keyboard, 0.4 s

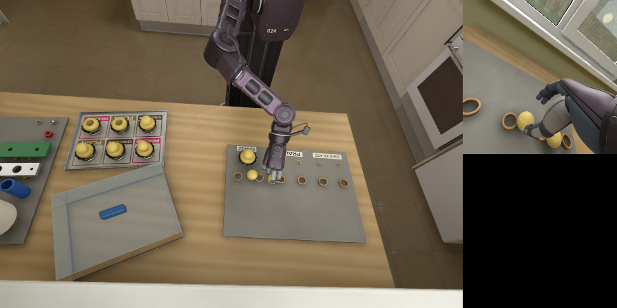R 199 693 314, 10 98 -15, -26 -12 -96, 49, tips 13 8 105, 20 70 105, 5 70 105, -8 34 56, -18 33 50. Base. Camera 770, 6 87 48, 100 -7 0

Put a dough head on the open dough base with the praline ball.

> d1 f32
